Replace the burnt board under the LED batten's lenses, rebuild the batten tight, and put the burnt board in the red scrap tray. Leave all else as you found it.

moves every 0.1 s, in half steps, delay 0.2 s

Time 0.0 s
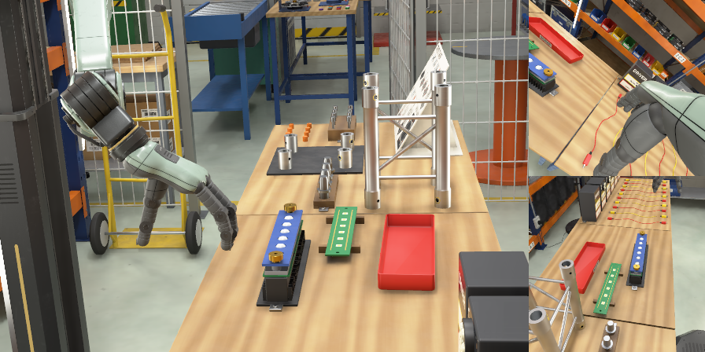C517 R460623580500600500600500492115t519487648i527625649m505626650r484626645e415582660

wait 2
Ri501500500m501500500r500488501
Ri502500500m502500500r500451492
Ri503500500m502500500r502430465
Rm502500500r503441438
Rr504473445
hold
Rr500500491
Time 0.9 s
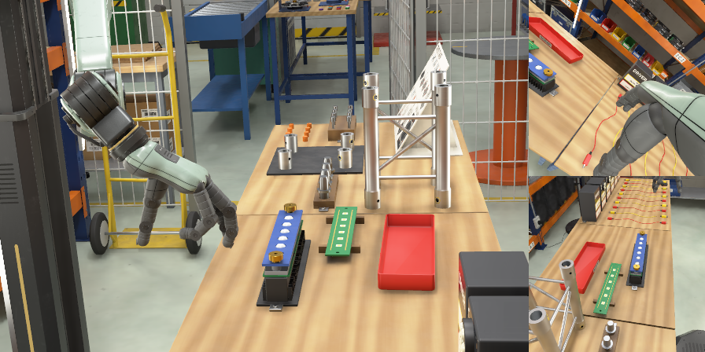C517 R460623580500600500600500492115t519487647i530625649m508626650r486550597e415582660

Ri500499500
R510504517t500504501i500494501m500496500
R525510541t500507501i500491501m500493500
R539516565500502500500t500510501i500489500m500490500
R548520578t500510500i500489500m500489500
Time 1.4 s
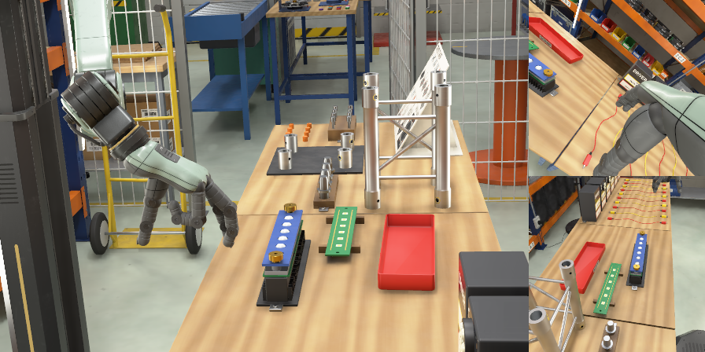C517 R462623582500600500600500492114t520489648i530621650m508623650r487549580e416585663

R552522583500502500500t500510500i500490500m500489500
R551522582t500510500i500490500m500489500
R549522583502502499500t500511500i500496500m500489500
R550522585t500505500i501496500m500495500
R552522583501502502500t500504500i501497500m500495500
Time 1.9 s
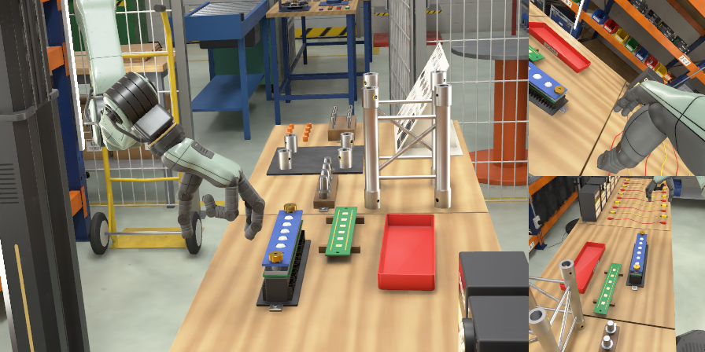C517 R475629604500600499600500490081t520505649i530603650m508606650r487549580e421600682

R552522583t499500500i500499500m500499500
R552522583502502499500t500512500i499495500m500494499r500500498
R551522582t500501500i500499500m500499500r499500500
R546518575t500504500i500497500m500497500r499500500
R538516564500502500500t500497500i500501500m500502501r500500501
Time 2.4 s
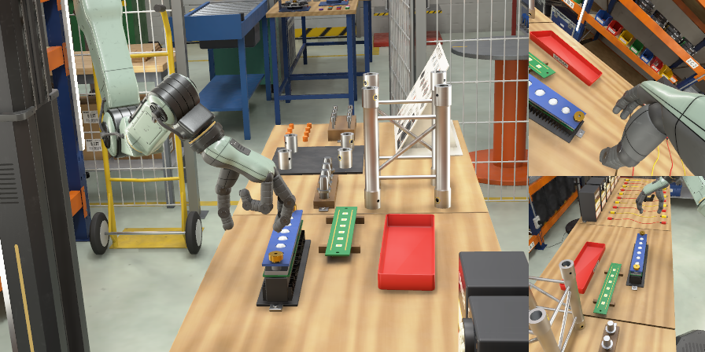C517 R489635627500600500599500488065t519515649i530599650m508598649r487549579e423609699

R526512543t500498500i500501500m500501500
R510504517
R501500502
hold
Rt500501500
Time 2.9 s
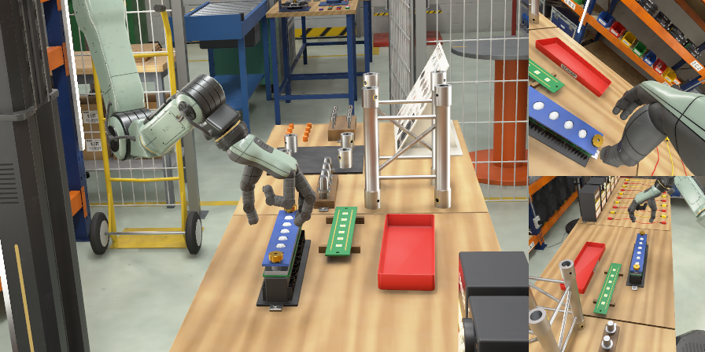C517 R496638639499600500599501487068t519513649i531600650m508599650r486549580e423612705

R500506500500514500500t500504500i500496500m500496500
R498516501500538500500t500507500i500493500m500493500
R497524502500554500500t500510500i500490500m500490500
R497528502500560500500t500511500i500490500m500489500
R498528501500562500500t500505499i500497499m500497499
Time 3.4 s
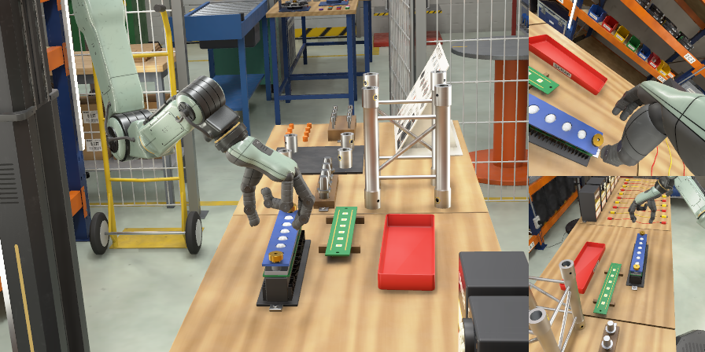C517 R496640639499600500595501469058t519517649i531594650m508594650r487549580e421614711

R498528501499560498500t502522495i499488498m500489497r500500497
R498532501497558500500t500499500i500497500m500498500r500499500
R498538501498554501500t500499501r500500501
R498542501498538501500t500509498i500495499m500495499r500500499
R500540500498516501500t500498501i500501501m500501501r500500501
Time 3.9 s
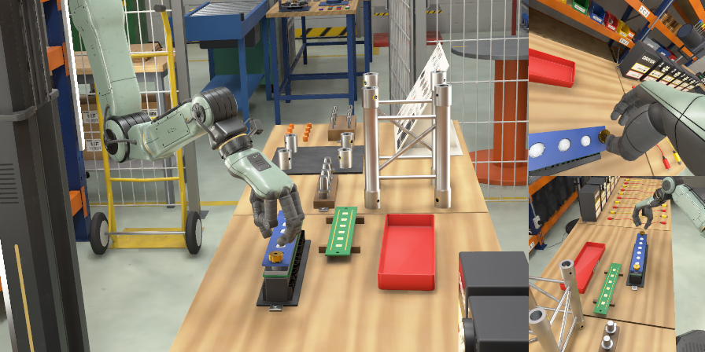C517 R496649639500600500563500423032t520532647i530583649m508583649r487548579e418617721

R500526500500504500500i500502501
R498512501
hold
R500500500
hold
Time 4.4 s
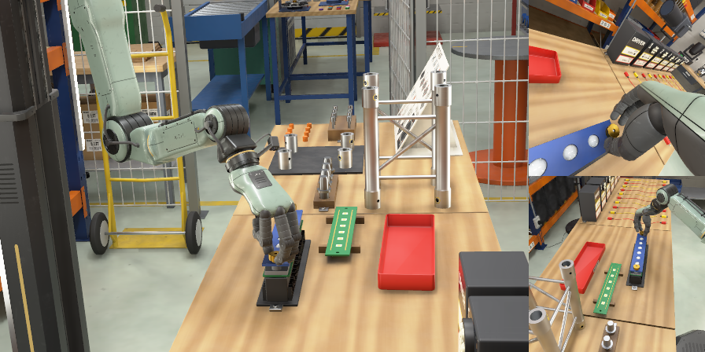C517 R495656639500600500553500415038t520528649i530584650m508585650r487548580e417617723

R499500488
R494500470
R497500461
R506498464
R516500471t500505499
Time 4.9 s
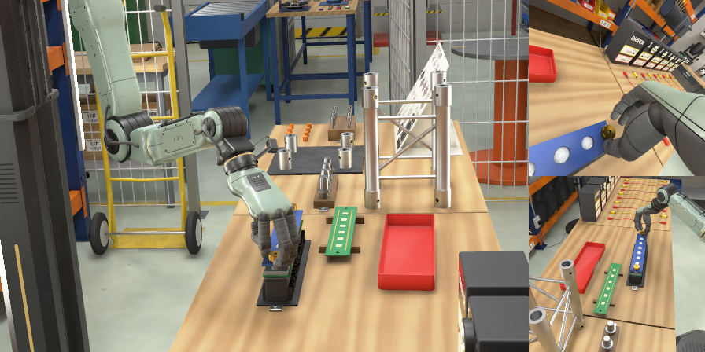C517 R495656634500600501553501415042t519523649i530585650m508585650r487548580e419617719

R525498477t501507499
R531498488t504508499
R533498501t506508499
R530500515t508505500
R522502528t508501501
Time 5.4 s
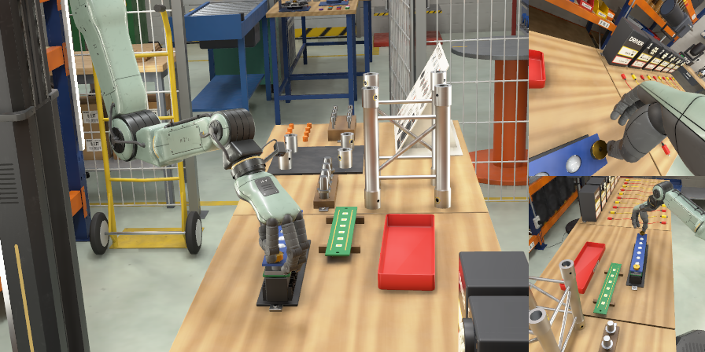C517 R500656629500600500553500415035t515531648i530585650m508585650r487548580e424615715

R512502534t507497501
R497502534t504494501
R485502528t502492501
R475502520t499490502
R470502509t496490502
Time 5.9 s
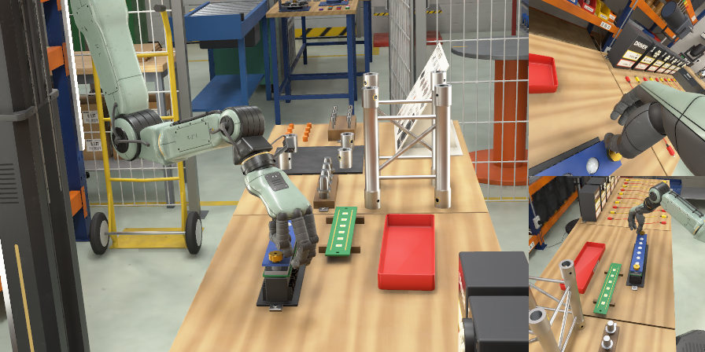C517 R503656635500600500553500415031t525535648i530585650m508585650r487548580e423615717

R469502498t494491501
R474500484t492495500
R481500474t492500499
R492500469t493503499
R505500469t495506499
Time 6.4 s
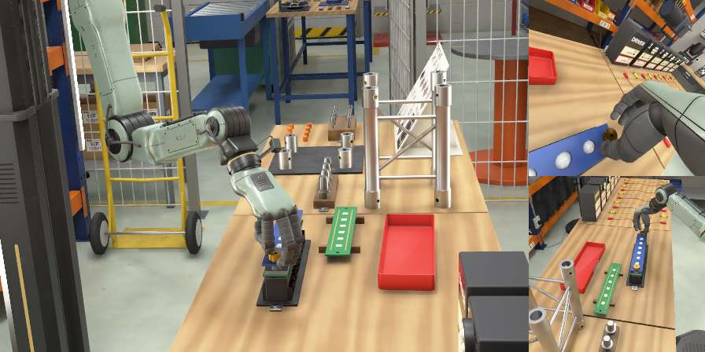C517 R495656634500600501553500415046t521520649i530585650m508585650r487548580e419617720

R519498474t498508499
R528498485t501507500
R530498498t504508500
R530498511t507507500
R525502521t509504500
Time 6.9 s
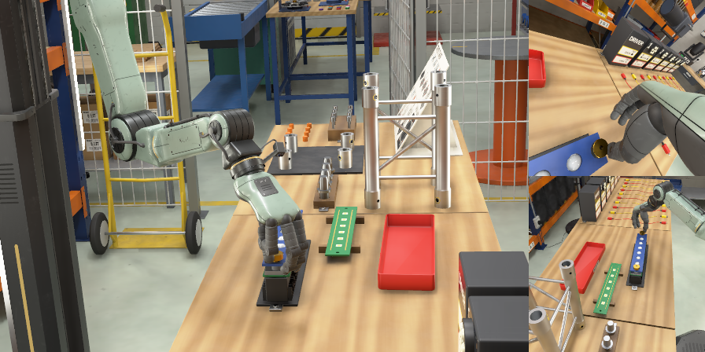C517 R499656629500600500553500415038t512528648i530585650m508585650r487548580e423615715

R518502532t509499501
R503502535t508495501
R489504533t505492501
R477504523t502490502
R470502514t498490502
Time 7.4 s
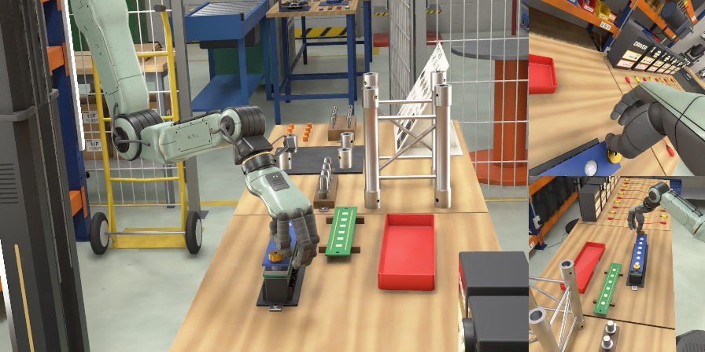C517 R503656635500600500553500415031t524535647i530585650m508585650r487548580e423616718

R467502502t495491501
R469502488t493494500
R477500477t492498500
R488500472t492502500
R502500469t494506499
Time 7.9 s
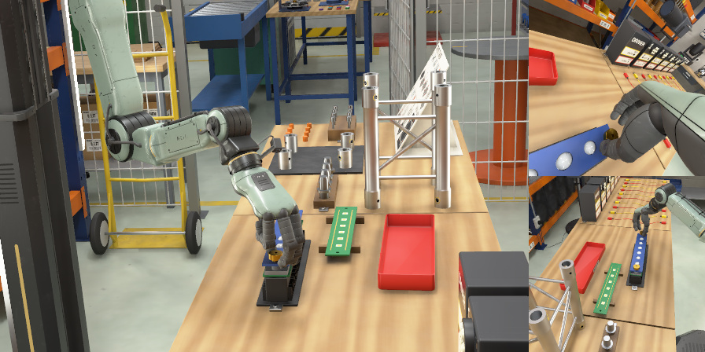C517 R496656635500600500553500415046t522520649i530585650m508585650r487548580e419617720

R515500472t497508499
R523498481t501508499
R530498494t504508499
R531498505t506508499
R528502519t508505500
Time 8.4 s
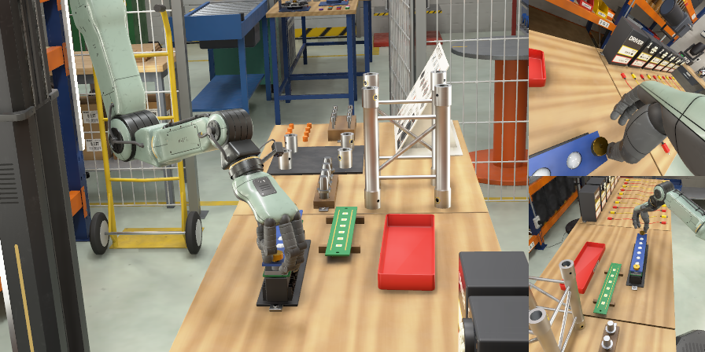C517 R499656629500600500553500415039t512526648i530585650m508585650r487548580e423615715

R518502529t509501501
R507502534t508496502
R494504533t506493502
R481504528t503491502
R471502518t499490502
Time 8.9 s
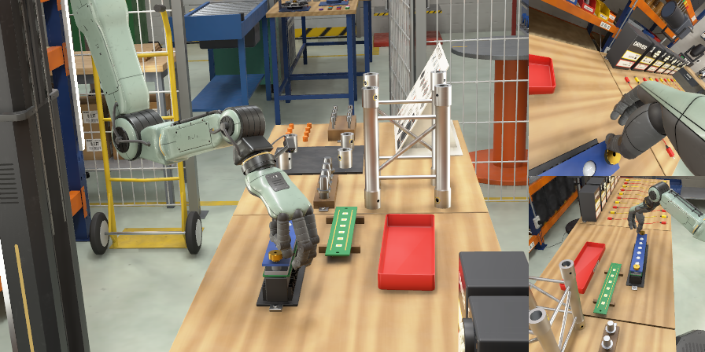C517 R503655635500600500553500415030t524535648i530585650m508585650r487548580e423615717

R467502506t496490501
R468502493t494492501
R474502481t492496500
R482502481t492501500
Rt493505499
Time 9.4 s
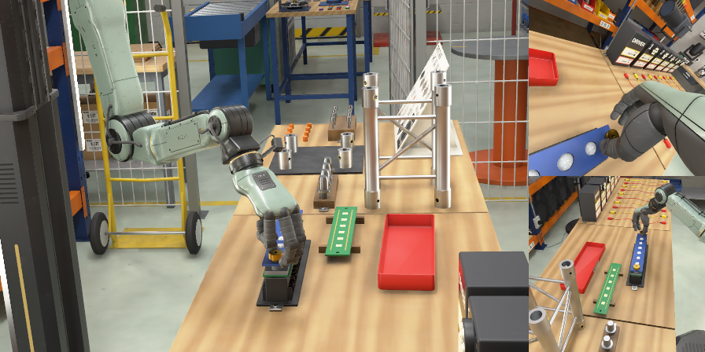C517 R496656636500600500553500415045t524520650i530585650m508585650r487548580e419617720

Rt495507499
Rt498506499
Rt500505499
R501498492t502505499
R505498479t503505499
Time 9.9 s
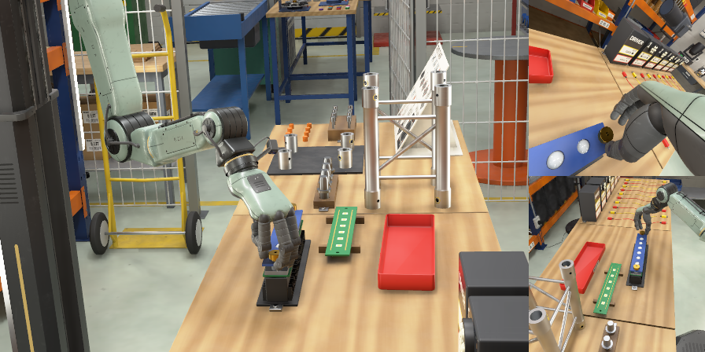C517 R495656634500600500553500415041t515525649i530585650m508585650r487548580e419617720

R511498475t504505499
R520498476t504506499
R528498488t505506500
R532498500t506505500
R528500512t507503500
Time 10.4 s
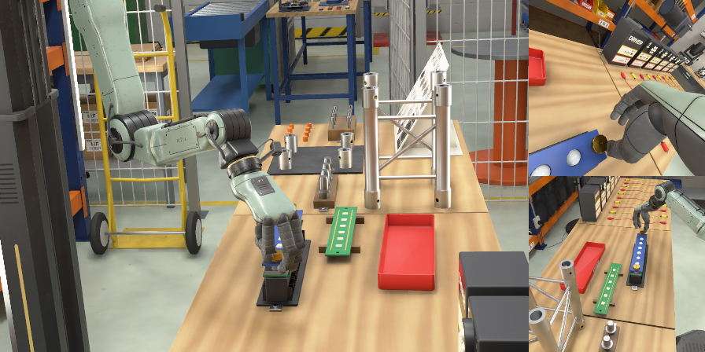C517 R498655629500600500553500415037t515529648i530585650m508585650r487548580e423615715

R523502523t507499501
R514502530t506496501
R503502532t504494502
R492502530t502492502
R480502524t500491502
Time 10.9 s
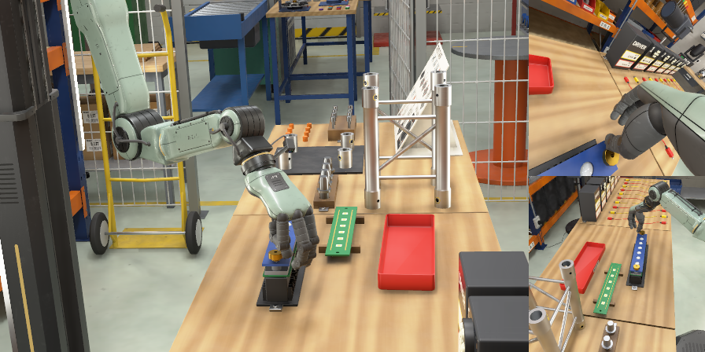C517 R503655634500600500553500415031t523535648i530585650m508585650r487548580e424615717

R472502512t498493501
R470502502t496494500
R471500491t494495500
R476500480t493499500
R486500473t492502499
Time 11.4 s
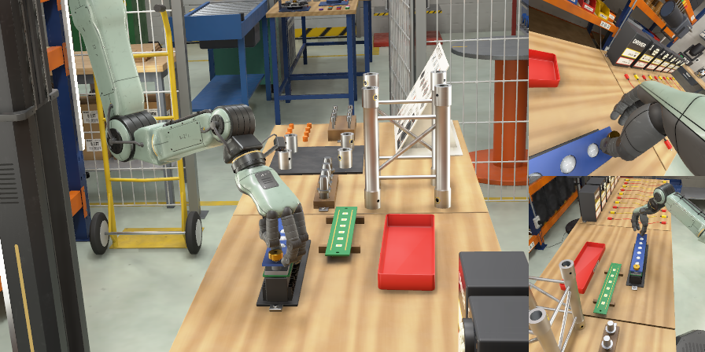C517 R497655637500600500553500415043t525522649i530585650m508585650r487548580e419617720

R498500470t494505499
R509500471t496507499
R520498476t499509499
R528500488t502508499
R532498500t504508499
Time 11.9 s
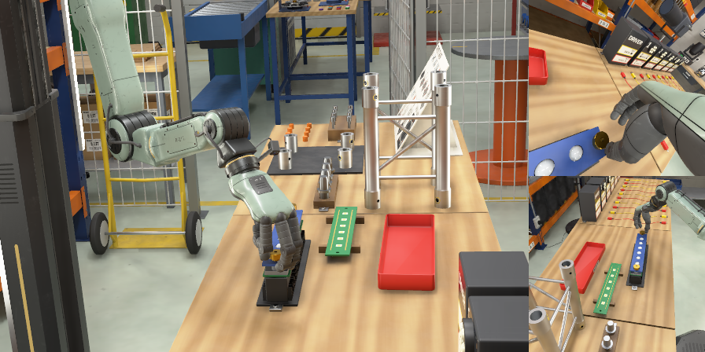C517 R497656630500600501553501415042t514523649i530585650m508585650r487548580e422615716

R530498511t507506500
R525502521t508502501
R514502530t509498501
R502502533t507494502
R490504531t505491502
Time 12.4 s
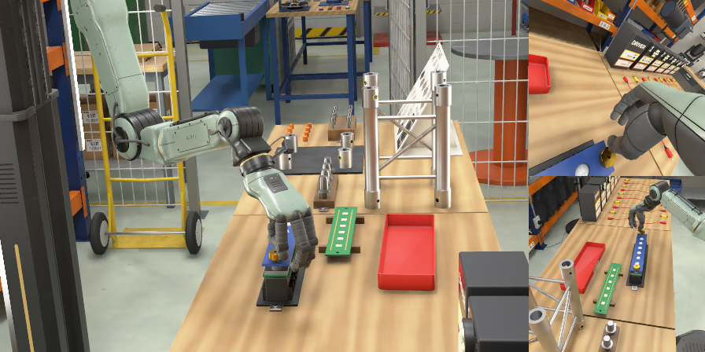C517 R503655631500600500553500415030t517536647i530585650m508585650r487548580e425615715

R480504524t501489502
R468502520t498489501
R460500519t496493500
R468500513t496497500
R486500508t497502500
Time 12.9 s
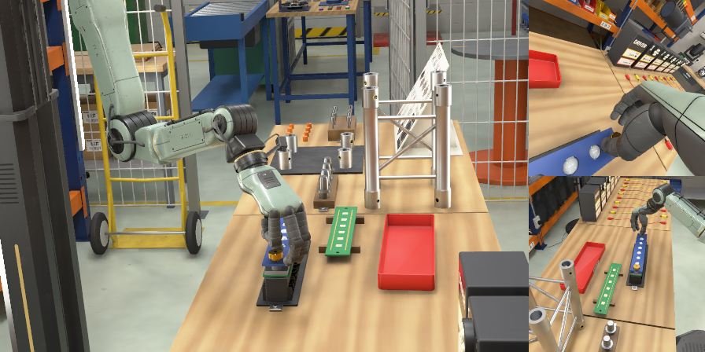C517 R497655639500600500553500415041t523525649i530585650m508585650r487548580e419617722

Rt498503500
Rt499503500
Ri500498500m500499500
Rt500504500i500494500m500496500
Rt500508500i500491500m500492500
